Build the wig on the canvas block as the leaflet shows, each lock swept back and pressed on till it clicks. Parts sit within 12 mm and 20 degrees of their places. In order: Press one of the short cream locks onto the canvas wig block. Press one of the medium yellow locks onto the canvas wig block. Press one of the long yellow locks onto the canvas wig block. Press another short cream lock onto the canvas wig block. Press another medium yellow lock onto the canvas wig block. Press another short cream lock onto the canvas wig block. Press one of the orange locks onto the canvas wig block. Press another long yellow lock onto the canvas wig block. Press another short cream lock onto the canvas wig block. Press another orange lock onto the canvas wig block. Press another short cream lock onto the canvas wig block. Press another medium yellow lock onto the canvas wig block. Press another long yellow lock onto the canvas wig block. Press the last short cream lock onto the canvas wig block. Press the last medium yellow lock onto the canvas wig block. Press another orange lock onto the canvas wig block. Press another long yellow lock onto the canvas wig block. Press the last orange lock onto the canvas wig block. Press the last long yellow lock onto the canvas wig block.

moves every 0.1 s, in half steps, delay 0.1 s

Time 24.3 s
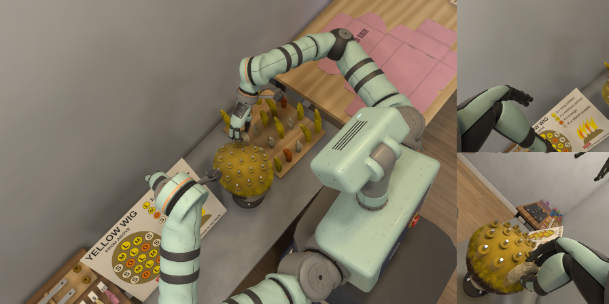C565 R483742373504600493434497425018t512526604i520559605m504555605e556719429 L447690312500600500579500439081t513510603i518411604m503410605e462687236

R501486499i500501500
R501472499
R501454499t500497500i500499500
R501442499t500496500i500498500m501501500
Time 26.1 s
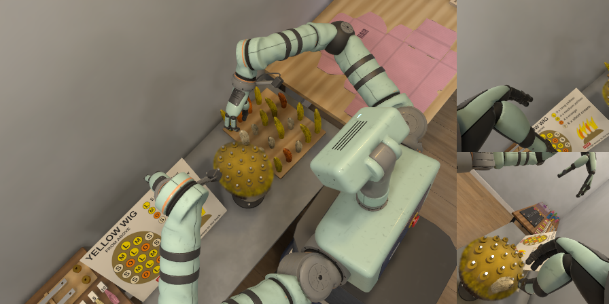C565 R482727373503600495435498424023t512521605i520558605m505557605e554709427 L447690312500600500579500439081t513510603i518411604m503410605e462687236

R504558498507498504500
R506558497507498504500
R507548496
R507534496
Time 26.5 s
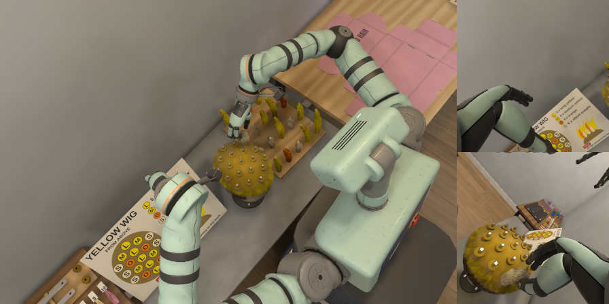C565 R483739372500600500436500423023t512521605i520558605m505557605e555716429 L447690312500600500579500439081t513510603i518411604m503410605e462687236

R506516497
hold
R503498500
Rt501503500i500498500m500498500
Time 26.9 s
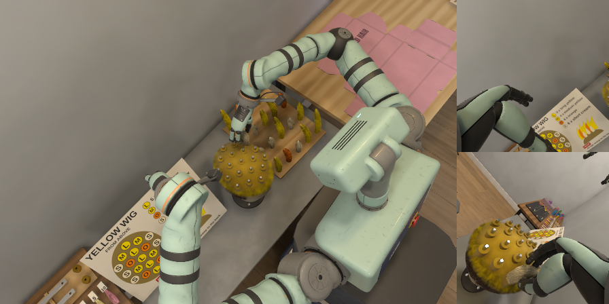C565 R483742372500600500436500423023t512521605i520558605m505557605e556718429 L447690312500600500579500439081t513510603i518411604m503410605e462687236

Rt501505500i500496500m500496500
Rt500505500i500496500
Rt500501500i500498500m500496500
Ri500501500m500496501
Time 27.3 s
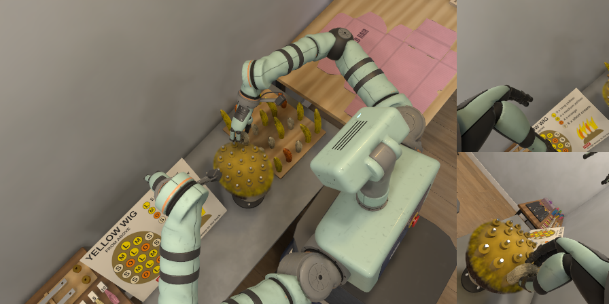C565 R483742372500600500436500423018t512524605i520555605m505554605e556718429 L447690312500600500579500439081t513510603i518411604m503410605e462687236

Rt500502499i500499500m500500501
Rt501512497i500495499m500498499
Rt502519494i499491497m500494496
Rt502516496i499492498
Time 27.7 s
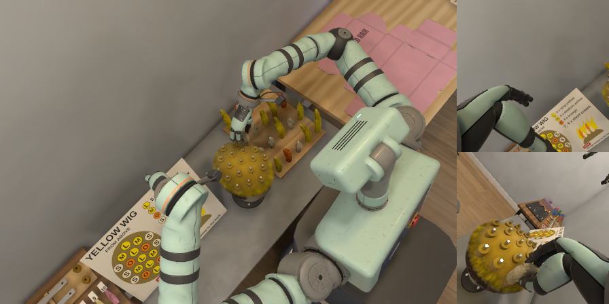C565 R483742372500600500436500423015t512526604i520555605m505553605e556718429 L447690312500600500579500439081t513510603i518411604m503410605e462687236

R503496500500506500500t502516495i498491498m499493497
R503492500500510500500t502517494i498491497
R503492500500508500500
Rt502517494i499490497m500493497
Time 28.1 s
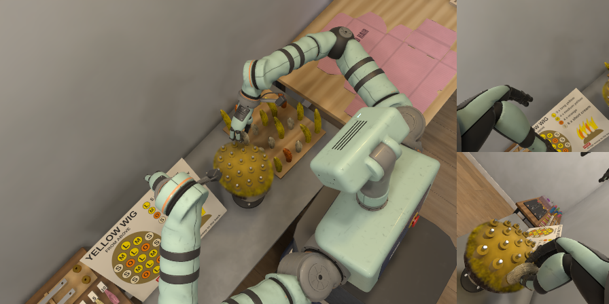C565 R483741372500600500432500427014t512527604i520555605m505552605e556717429 L447690312500600500579500439081t513510603i518411604m503410605e462687236

hold
Rt502517494i499489497
R503496500t502518493m500492496
R503490500
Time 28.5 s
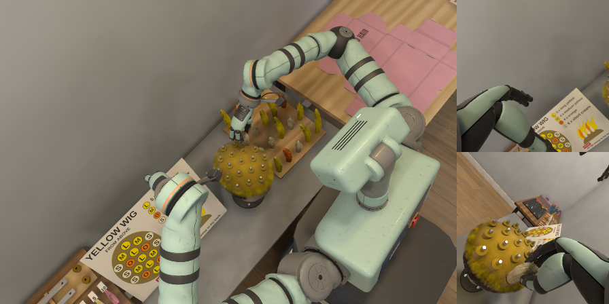C565 R483741372500600500432500427014t512527604i521555605m505552605e556717429 L447690312500600500579500439081t513510603i518411604m503410605e462687236

R503482500t502519493i498488496
R504478498
R504478498t502520492m500491496
R503486500t503520492
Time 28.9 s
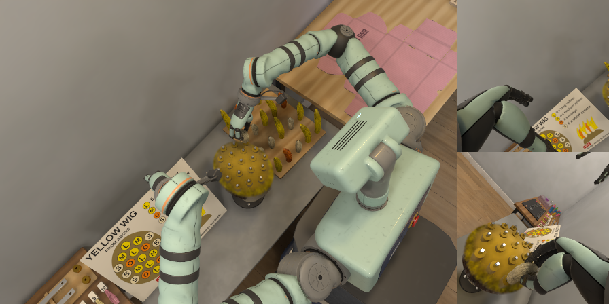C565 R483737372500600500432500427013t512527604i521555605m505552605e556714429 L447690312500600500579500439081t513510603i518411604m503410605e462687236

Ri497488496
Rt503521492i497487496
hold
Rt503521491m499490495
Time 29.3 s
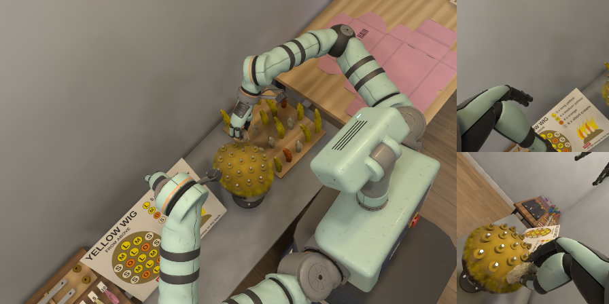C565 R483737372500600500432500427013t512527604i520555605m505552605e556714429 L447690312500600500579500439081t513510603i518411604m503410605e462687236

R503500503494498500500
R502504507489498500500
R500508506492500500500
R501510501
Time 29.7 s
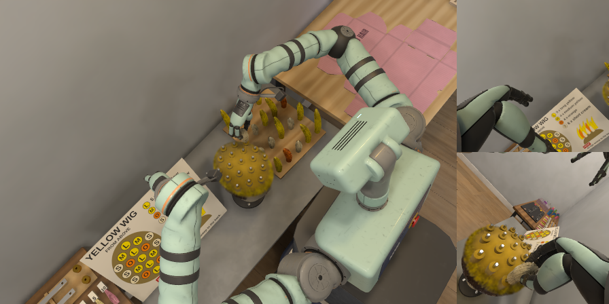C565 R483738373500600494432496426013t512528604i520555606m505552604e557717429 L447690312500600500579500439081t513510603i518411604m503410605e462687236

R503510500
R504510498
Re501502501
R503500500
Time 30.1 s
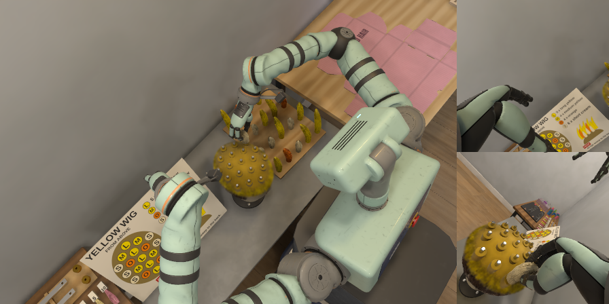C565 R483740373500600494432496426013t513528604i520555606m505552604e557718430 L447690312500600500579500439081t513510603i518411604m503410605e462687236

hold
hold
R503506500i498485495
R503514500t502522491
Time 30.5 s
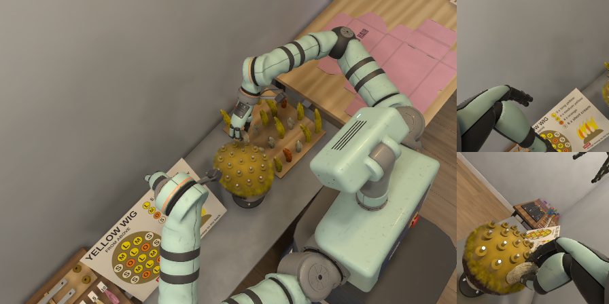C565 R483741373500600494432496426013t513528604i520555606m505552604e557718430 L447690312500600500579500439081t513510603i518411604m503410605e462687236

R503516500
R501518499
R501524499t503522491
R501528501t504523490i498487495
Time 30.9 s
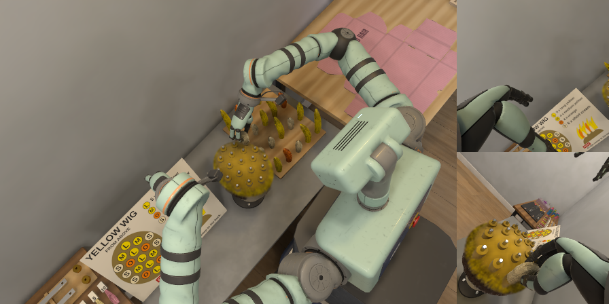C565 R483743373500600494432495427013t512528604i520555605m504551604e557720430 L447689311500600500579500439081t513510603i518411604m503410605e462687236

R501528501
hold
hold
hold
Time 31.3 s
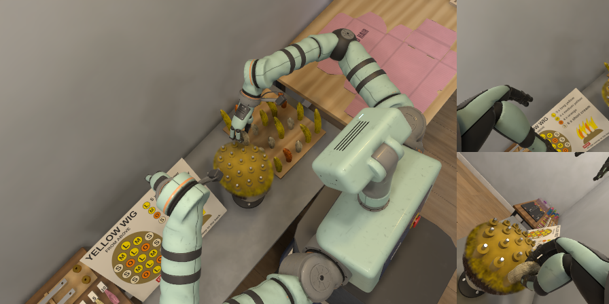C565 R483743373499600494432495427013t512528603i521555604m504551603e558720430 L447690312500600500579500439081t513510603i518411604m503410605e461688236

hold
R501524499t504528488i497485496m500489496
R501526499t505529487i497484495
Rm500489495
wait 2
R501506499t505527488i498485495m500490496
R501488499t505525489i498486496
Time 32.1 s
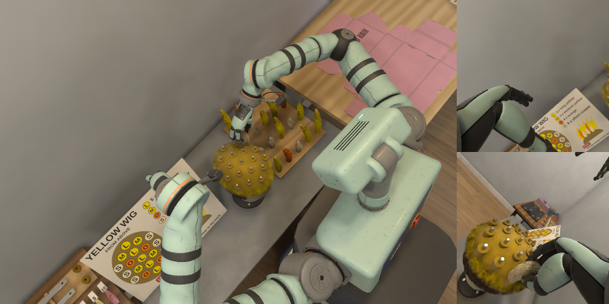C565 R483743373500600494432496427013t511528603i521555605m504551604e557720430 L447690312500600500579500439081t513510603i518411604m503410605e461688236

R501486499t504524490m501491496
Ri497486496
Rt503523490m500494497
hold
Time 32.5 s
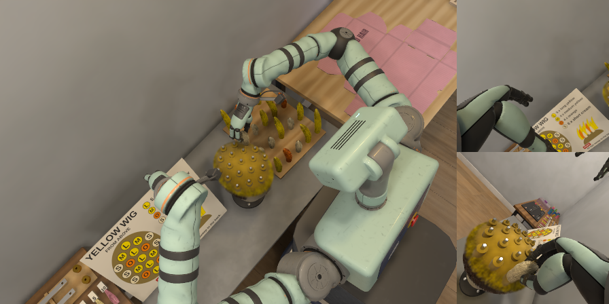C565 R483743373500600494432496426012t513528604i521556605m505550604e557719430 L447690312500600500579500439081t513510603i518411604m503410605e462688236

Rt501517494i498489497m500495498
Rt501506498i499496499m501498499
Rt501500500i500501500m501500500
Rt501499500i500502500m501501500
Rt501499500i500502500m500502500
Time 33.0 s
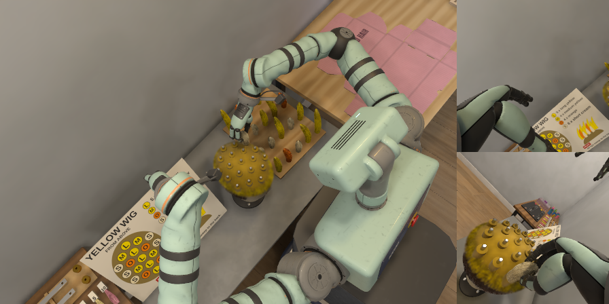C565 R483742373500600494432496426016t512526604i521557606m505551604e557719430 L447689312500600500579500439081t513510603i518411604m503410605e462687236

hold
R504498498t501499499i500501500m500502499
R510494493t501498499m500503499
R522488485
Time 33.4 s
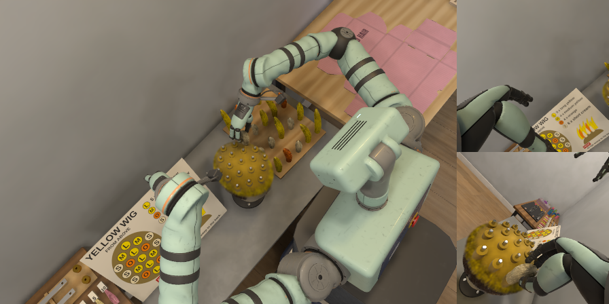C565 R484742373500600494432496426019t513524604i521558606m505553604e558718430 L447690312500600500579500439081t513510603i518411604m503410605e462687236

R539484482t500499500
R555486486
R571506501t500499501m500500501
R577532515500498500500t500497501i499501500m500503501
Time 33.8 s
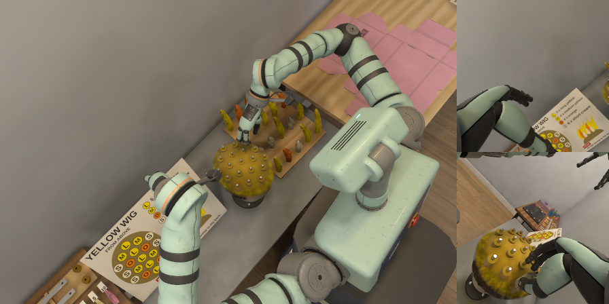C565 R493740370500600495432496427022t513523604i521559606m505555603e566717433 L447690311500600500579500439081t513510603i518411604m503410605e462687236

R566560524500496500500
R547580526500494500500m500503501
R532592522501492501500
R522598515501492501500t500499500
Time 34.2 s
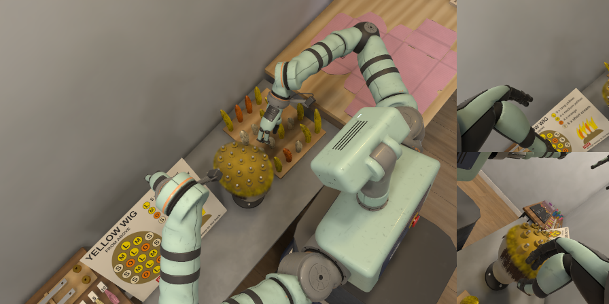C565 R505754375499600495435495424026t513520604i520560606m505559605e579727437 L447690312500600500579500439081t513510603i518411604m503410605e462688236

R513600510501492501500
R507596504501492501500
R504590501504494501500
R501578499
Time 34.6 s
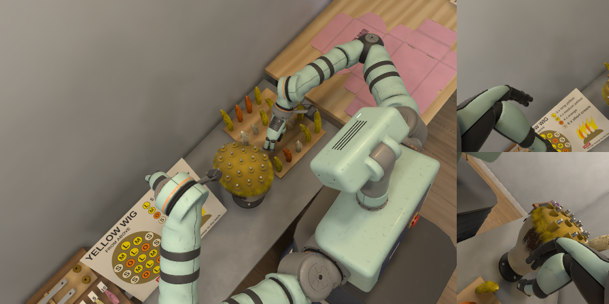C565 R507776377498600496439495421027t513519604i520560606m505559605e582740436 L447690312500600500579500439081t513510603i518411604m503410605e462688236

R500556497
R500536497
R501516499
R501502499
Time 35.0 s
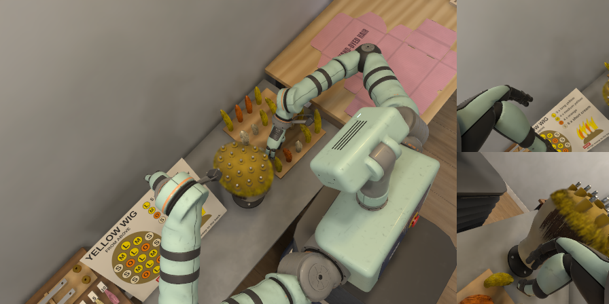C565 R507788377498600497440496420027t513519604i520560606m505559605e583746435 L447690312500600500579500439081t513510603i518411604m503410605e462687236

hold
hold
R503512500
R504528498
R506548497500504500500
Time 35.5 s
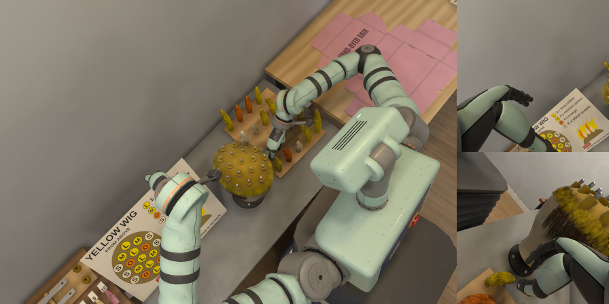C565 R507790377498600497440496420027t513519604i520560606m505559605e583748434 L447690312500600500579500439081t513510603i518411604m503410605e462688236

R508562497t500503500i500497500m500498500
R511556491499502501500t500504500
R511542488t501511498i499493499m500495499
R507522493t500502500i500498500m500499500
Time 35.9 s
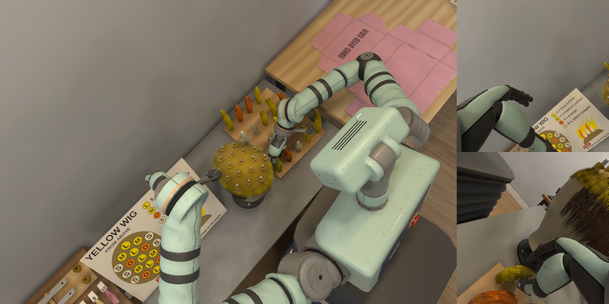C565 R508803376498600496438495421022t513522604i520557606m505557605e586756432 L447690312500600500579500439081t513510603i518411604m503410605e462688236

Rt500498500
Rt499496501i500502500
Rt500500501i500497500m500498501
Rt500504500i500494500m500496500
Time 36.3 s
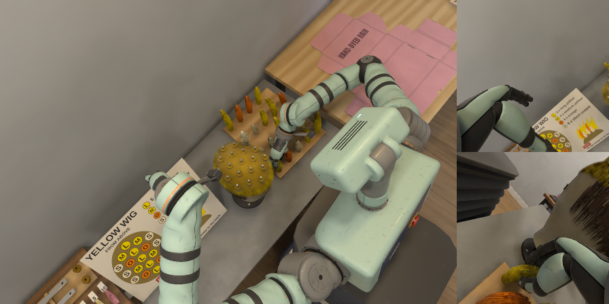C565 R509805375498600496438495421021t513523604i520556605m505556605e586757432 L447690312500600500579500439081t513510603i518411604m503410605e462687236

Rt500505500m500495500
Rt500501500i500498500m500494500
Rt500502499i500497499m500499499
R503498500t501512497i499493498m500496498
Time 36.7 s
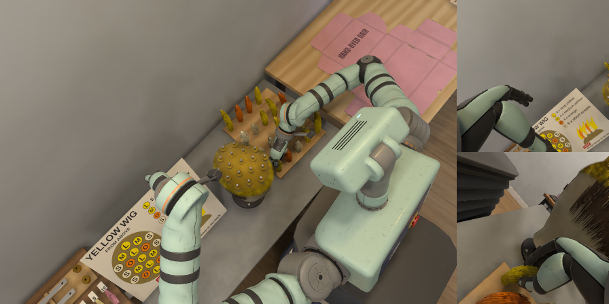C565 R509805375498600496438495421016t513524605i520552606m505552606e586756432 L447690312500600500579500439081t513510603i518411604m503410605e462687236

Rt502521493i498490497m500493496
Rt503526490i497488495m500490495
R501496499i497487495
R501484499i498486495m499489495
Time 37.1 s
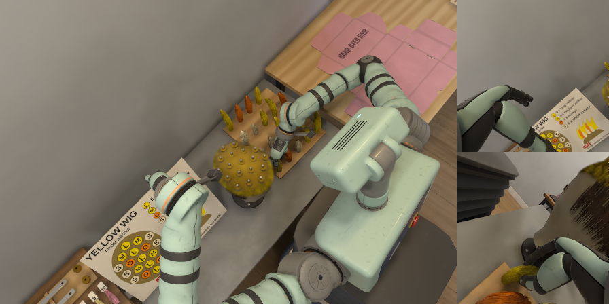C565 R509805375498600496438495421013t513526604i520551606m505552605e586756432 L447690312500600500579500439081t513510603i518411604m503410605e462688236

R503468500
R504446498
R507428496
R508412494
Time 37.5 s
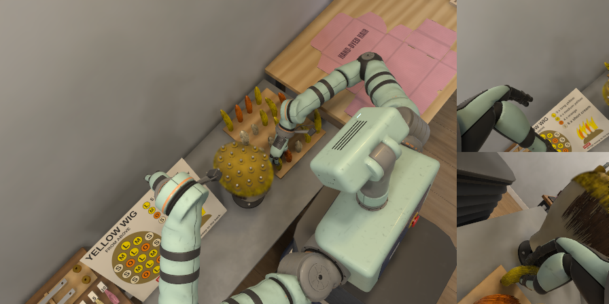C565 R509796375497600496438495421012t513527604i521550606m504552605e585750434 L447690312500600500579500439081t513510603i518411604m503410605e462687236

R510402493
R507396490499498499500
R503398489
R497398486499496499500
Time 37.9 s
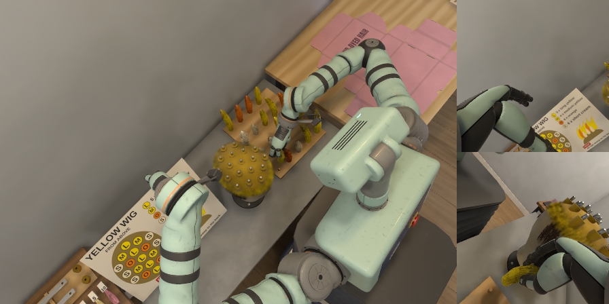C565 R511775374498600496439496421012t513527604i521550606m504552605e583736437 L447690312500600500579500439081t513510603i518411604m503410605e462687236

R491398486497496497500
R483400486497496497500
R474402484499496499500
R466406484497496500500
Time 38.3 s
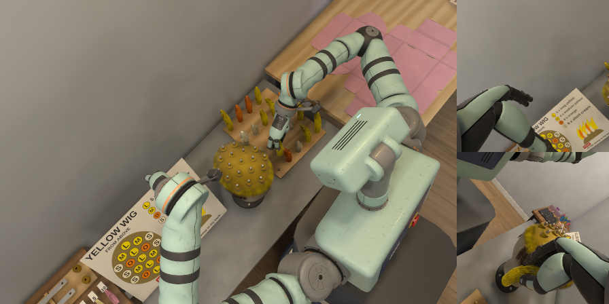C565 R508753371499600495441496419012t513527604i521550606m504552605e575723436 L447690312500600500579500439081t513510603i518411604m503410605e462687236

R457408487497494500500
R449414490499496499500
R440420490499498499500
R431430494497498500500
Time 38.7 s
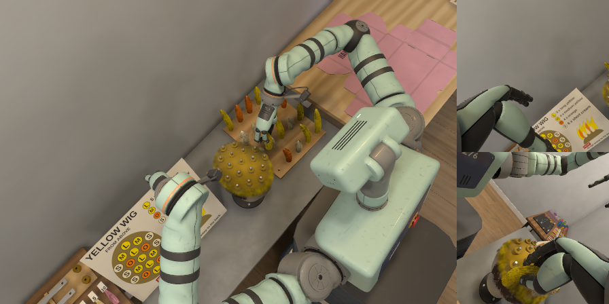C565 R497734368501600494444495417012t513527604i521550606m504552605e562713431 L447690312500600500579500439081t513510603i518411604m503410605e462687236

R422444500499498501500
R424470510
R430498519
R450516521
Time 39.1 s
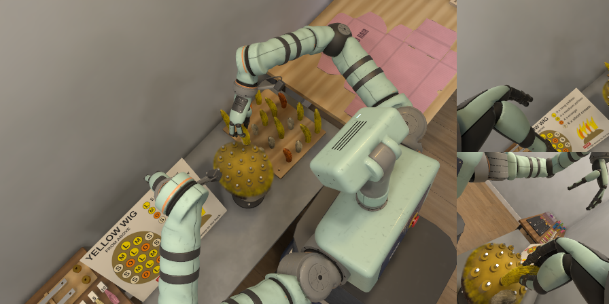C565 R480724368502600493445495417012t513527604i521550606m504552605e548710423 L447690311500600500579500439081t513510603i518411604m503410605e462687236

R474522519
R492514511
hold
hold
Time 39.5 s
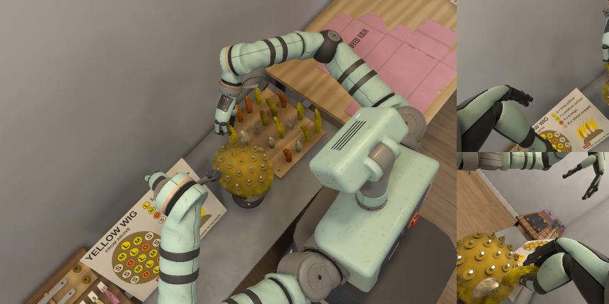C565 R474728371501600493445495417012t513527604i521550606m504552605e546712422 L447690312500600500579500439081t513510603i518411604m503410605e462687236

hold
R501510499499498499500
R501520499500498497500i496486494
R503518500500498497500
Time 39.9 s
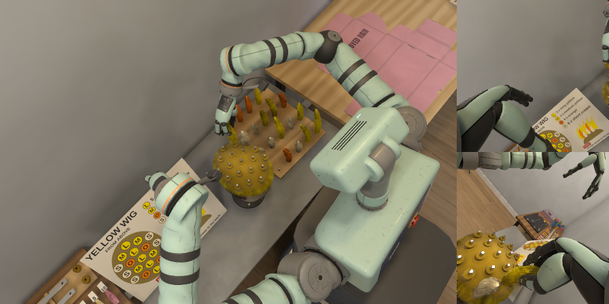C565 R474730371502600492445495416012t513527604i521550606m504552605e546713422 L447690311500600500579500439081t513510603i518411604m503410605e462688236

R503512500
R503510500
R503508500
R503504500
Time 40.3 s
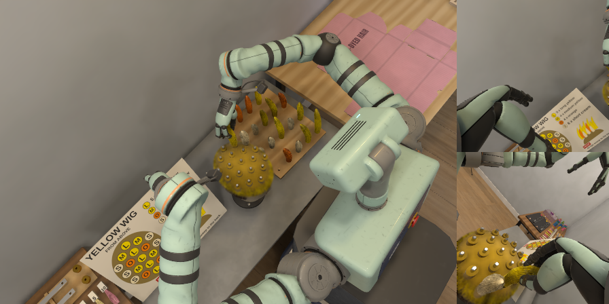C565 R474733371503600492446495416012t513527604i520550606m504552605e546715423 L447690312500600500579500439081t513510603i518411604m503410605e462687236

hold
hold
hold
R503504500t504529487i497483493m500486493
R503514500t504530486
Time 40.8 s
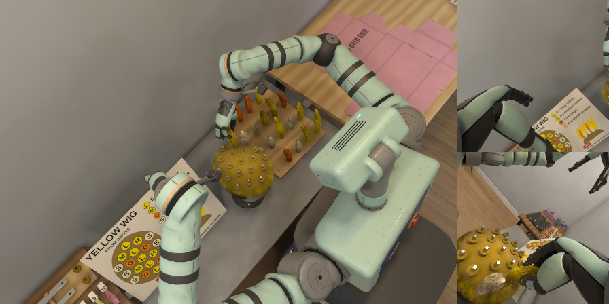C565 R474734371503600492446495416012t513527604i520550606m504552605e546716423 L447690312500600500579500439081t513510603i518411604m503410605e462687236

R503516500i497483492
R504518501t504530485i496483492m501486493
R503524500
R501528501i495487494
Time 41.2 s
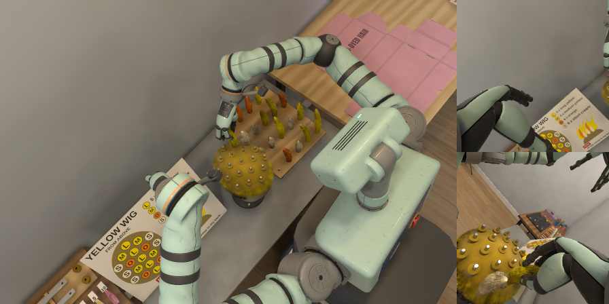C565 R474736371502600492446495416010t512527604i522548605m504552605e546717423 L447689311500600500579500439081t513510603i518411604m503410605e462687236

hold
hold
hold
hold
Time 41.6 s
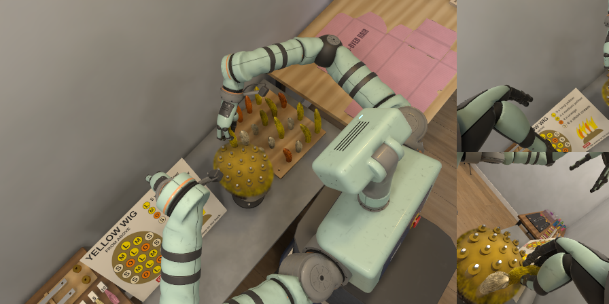C565 R474736371502600491446494416011t512527604i522548604m504553605e546718423 L447690312500600500579500439081t513510603i518411604m503410605e461688236

hold
R500508500t504528488i495487495m500486494
R500492500t504527488i495488495
R500490500t504525489m500487494
Rt503525490i497487495
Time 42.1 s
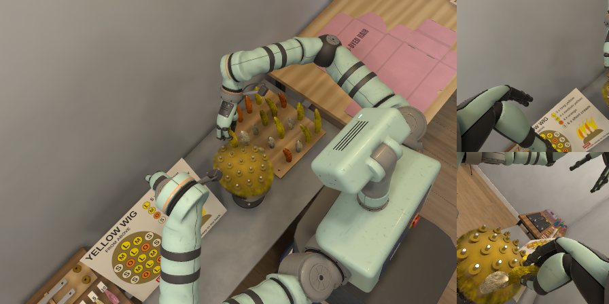C565 R474735371503600492446495416011t512527604i520550605m504553605e546717423 L447690312500600500579500439081t513510603i518411604m503410605e461688236

Rt503524490m501488494
hold
Rt502518493i497491497m500491496
Rt500507498i499497499m500497499
Rt499500500i499500500m499500500
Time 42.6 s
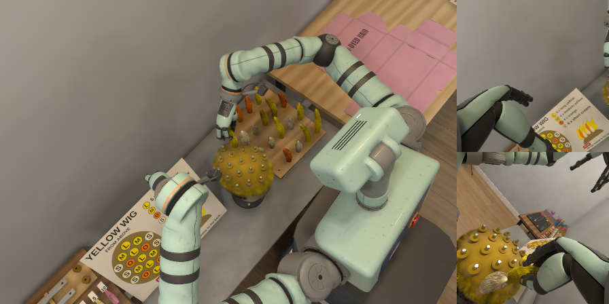C565 R474735371503600492446495416012t512527604i521550605m504553605e546716423 L447689312500600500579500439081t513510603i518411604m503410605e462687236

Rt500499500i500501500m500501500
Rt500499500i500502500m500502500
R503496500t500499499i500502499m500503499
Rt500498499i500503499
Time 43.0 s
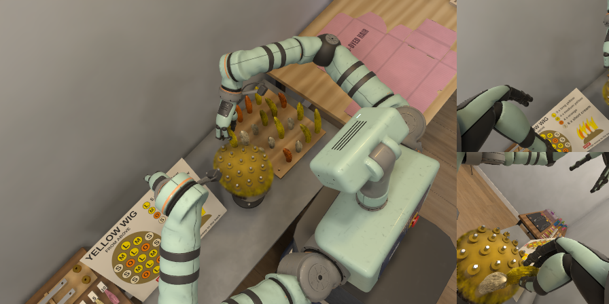C565 R474735371503600492446495416017t512524604i521552605m504555605e546716423 L447690312500600500579500439081t513510603i518411604m503410605e462687236

Rt500498499m500501500
R504496498t500496500i500505501m500501501
R514492494t500498501i499504501
R528486488t501499501m501501500
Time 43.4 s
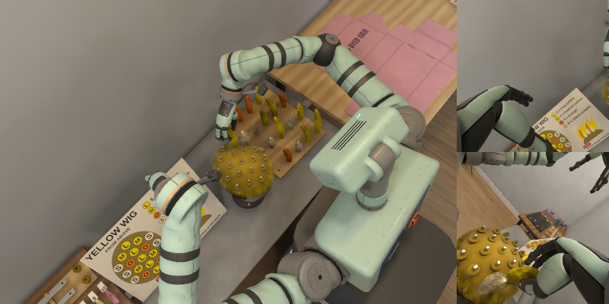C565 R475734370503600492446495416023t512521604i521556605m504557606e547716423 L447690312500600500579500439081t513510603i518411604m503410605e462687236

R546484489
R564486494
R579502512500498500500
R588520532500496500500t500498500i500502500m501502500
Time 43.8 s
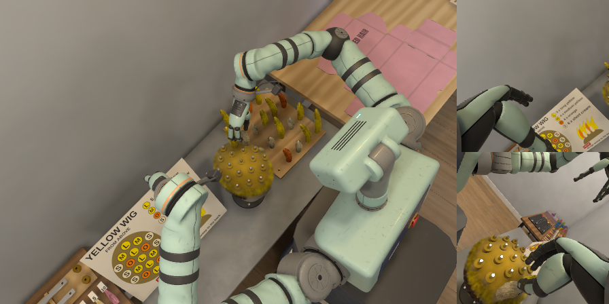C565 R488733370502600493446495416024t513521605i520557606m505557605e556715429 L447690311500600500579500439081t513510603i518411604m503410605e462687236

R587538545500494500500
R580552549503492500500
R573562551503490500500m500501500
R568568551503488500500
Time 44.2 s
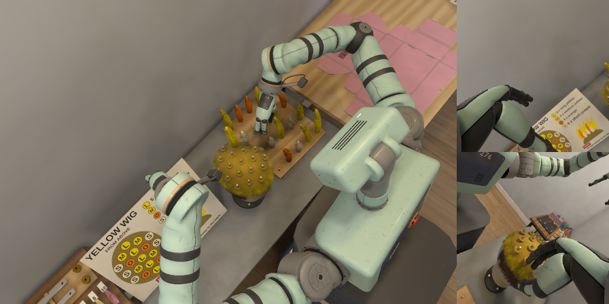C565 R504744381501600494451496413027t513519605i520559606m506559605e575722436 L447690312500600500579500439081t513510603i518411604m503410605e462688236

R565572551503486500500e575532508
R560574550506486500500
R558578547506488500500
R556580545503488500500
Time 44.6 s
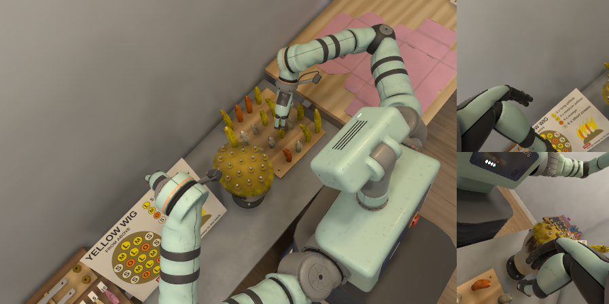C565 R517761392501600497459498409028t512519605i520559606m506560605e592729438 L447690312500600500579500439081t513510603i518411604m503410605e462687236

R555580544503488500500
R550582543504490501500
R543578536504492501500
R536570529503494500500
